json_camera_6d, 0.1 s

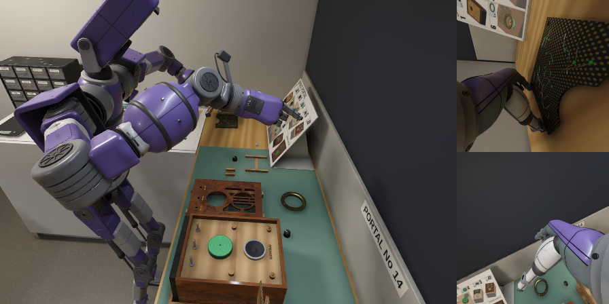R 126 -105 680, 46 4 89, 83 34 -44, 72, tips 15 -12 123, 15 106 124, 6 44 74, -10 40 66. L -5 -230 1571, 0 17 99, -100 -2 0, 56, tips 13 1 125, 14 -95 125, 6 -44 74, -10 -40 66. Base. Camera 1641, 2 -81 -58
{"right": {"position": [0.126, -0.105, 0.680], "rotation": [0.324, -0.938, -0.120, 0.829, 0.343, -0.443], "gripper": 0.072, "thumb": [0.015, -0.012, 0.123], "index": [0.015, 0.106, 0.124], "middle": [0.006, 0.044, 0.074], "ring": [-0.010, 0.040, 0.066]}, "left": {"position": [-0.005, -0.230, 1.571], "rotation": [-0.021, 0.986, -0.168, -1.000, -0.021, 0.000], "gripper": 0.056, "thumb": [0.013, 0.001, 0.125], "index": [0.014, -0.095, 0.125], "middle": [0.006, -0.044, 0.074], "ring": [-0.010, -0.040, 0.066]}, "base": [0.000, 0.000, 0.000]}

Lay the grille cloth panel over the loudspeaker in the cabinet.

{"right": {"position": [0.126, -0.105, 0.680], "rotation": [0.324, -0.938, -0.120, 0.829, 0.343, -0.443], "gripper": 0.072, "thumb": [0.015, -0.012, 0.123], "index": [0.015, 0.106, 0.124], "middle": [0.006, 0.044, 0.074], "ring": [-0.010, 0.040, 0.066]}, "left": {"position": [-0.005, -0.209, 1.546], "rotation": [-0.028, 0.984, -0.174, -1.000, -0.029, -0.002], "gripper": 0.038, "thumb": [0.015, -0.014, 0.126], "index": [0.016, -0.078, 0.126], "middle": [0.006, -0.044, 0.072], "ring": [-0.010, -0.040, 0.064]}, "base": [0.000, 0.000, 0.000]}
